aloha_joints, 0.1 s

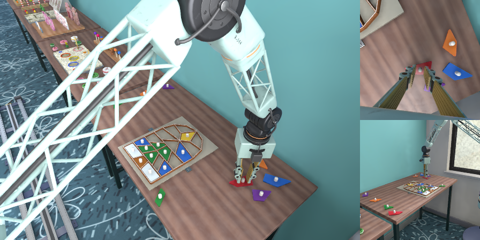R joints 4 51 98 0 31 -56, 839 -54 37, 0 0 -100, 79 -61 0, 30. Torso joints 154. Base. Camera 278 -363 863, 45 60 -66, 80 -60 0
[0.067, 0.889, 1.715, 0.000, 0.542, -0.984, 0.17, 0.154, 0.000, 0.000, 0.000]

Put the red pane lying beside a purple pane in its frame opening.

[0.067, 0.890, 1.717, -0.001, 0.537, -0.984, 0.07, 0.154, 0.000, 0.000, 0.000]
